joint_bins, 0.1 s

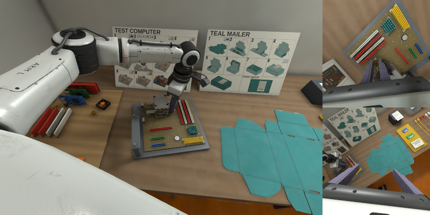R joints 120 56 -69 126 -72 107 -85, 369 -219 389, 42 3 -91, -34 -92 -19, 128. L joints 85 21 -98 73 87 -86 -41, 531 142 50, -5 10 -99, -100 5 5, 18. Torso joints 384. Base. Camera 140 31 529, 59 26 -77, 40 -92 0

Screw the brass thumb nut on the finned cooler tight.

128 128 128 128 128 128 128 255 127 129 130 130 127 128 87 24 128 128 128 128
